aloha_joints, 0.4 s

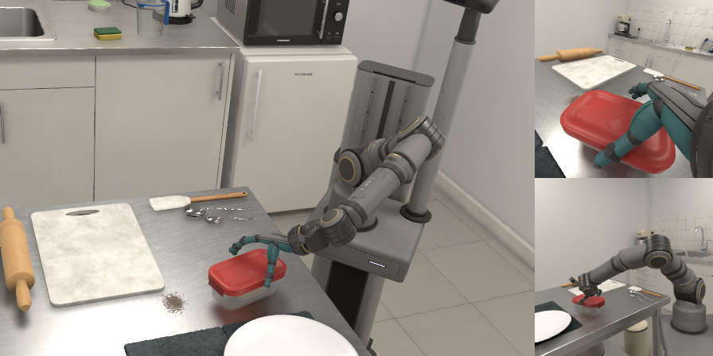R joints 126 -44 118 102 -20 49 147, 520 -117 67, 51 -34 -79, -50 -87 5, 81, tips 13 -22 96, 18 102 96, 3 101 98. Torso joints 506. Camera 1655 250 956, -83 -26 -49, -37 92 13
[2.197, -0.768, 2.052, 1.784, -0.347, 0.855, 2.564, 1.00, 0.013, -0.022, 0.096, 0.018, 0.102, 0.096, 0.003, 0.101, 0.098, 0.506]

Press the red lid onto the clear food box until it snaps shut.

[2.222, -0.714, 2.051, 1.726, -0.335, 0.939, 2.460, 1.00, 0.013, -0.016, 0.100, 0.018, 0.092, 0.102, 0.003, 0.093, 0.103, 0.506]
